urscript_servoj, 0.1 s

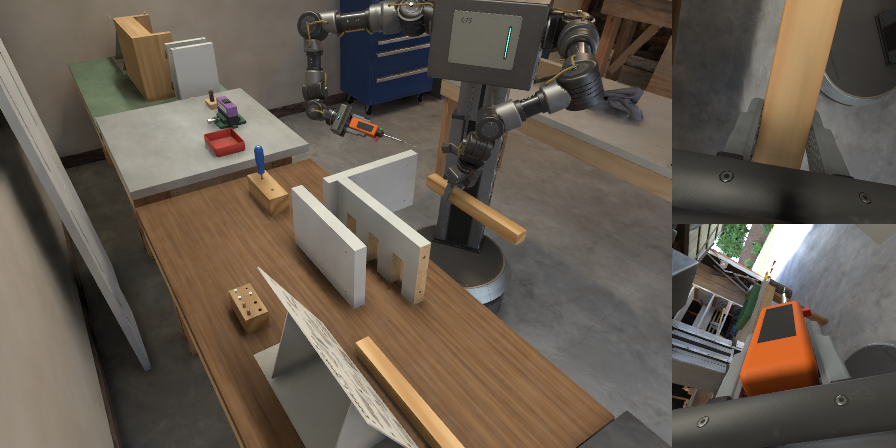R joints 52 83 -121 101 6 64 74, 241 -363 163, 4 99 -14, 68 -13 -72, 42. L joints 86 11 -117 89 -48 11 46, 475 34 112, -18 -28 -94, -84 54 0, 38. Torso joints 807. Base. Camera 1802 257 937, -73 -35 -59, -43 90 -1
servoj([0.9122, 1.4435, -2.1163, 1.7654, 0.1121, 1.1212, 1.2961]) # right
rq_move(158) # right
servoj([1.5031, 0.1990, -2.0387, 1.5512, -0.8445, 0.1857, 0.7994]) # left
rq_move(167) # left
set_torso([0.807])
set_base([0.000, 0.000, 0.0000])

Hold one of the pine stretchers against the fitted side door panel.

servoj([0.6357, 1.3841, -2.0124, 1.6889, 0.5599, 1.1400, 1.7409]) # right
rq_move(181) # right
servoj([1.5029, 0.1974, -2.0367, 1.5543, -0.8507, 0.1776, 0.8020]) # left
rq_move(190) # left
set_torso([0.808])
set_base([0.000, 0.000, -0.0004])
